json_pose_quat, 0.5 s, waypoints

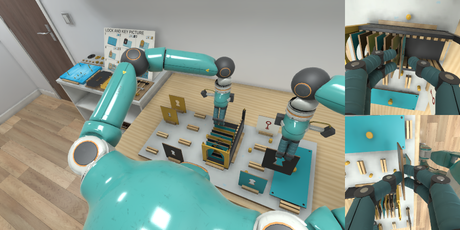R 343 -215 251, -10 0 -99, -99 0 10, 0, tips 0 -7 145, 12 7 146, -12 7 146. L 477 21 168, -11 -1 -99, 99 4 -11, 18, tips 0 18 145, 12 -18 146, -12 -17 146. Base. Camera -70 -161 798, 56 43 -71, 47 -87 -16
{"right": {"position": [0.343, -0.215, 0.251], "rotation": [0.038, 0.707, -0.705, -0.036], "gripper": 0.000, "thumb": [0.000, -0.007, 0.145], "index": [0.012, 0.007, 0.146], "middle": [-0.012, 0.007, 0.146]}, "left": {"position": [0.477, 0.021, 0.168], "rotation": [0.034, -0.693, -0.719, 0.040], "gripper": 0.018, "thumb": [0.000, 0.018, 0.145], "index": [0.012, -0.018, 0.146], "middle": [-0.012, -0.017, 0.146]}, "base": [0.000, 0.000, 0.000]}

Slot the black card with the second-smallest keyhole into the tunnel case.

{"right": {"position": [0.450, -0.055, 0.285], "rotation": [0.037, 0.707, -0.705, -0.036], "thumb": [0.000, 0.019, 0.128], "index": [0.012, -0.015, 0.134], "middle": [-0.012, -0.015, 0.134]}, "left": {"position": [0.546, 0.198, 0.172], "rotation": [0.034, -0.699, -0.713, 0.042], "index": [0.012, -0.017, 0.147]}}
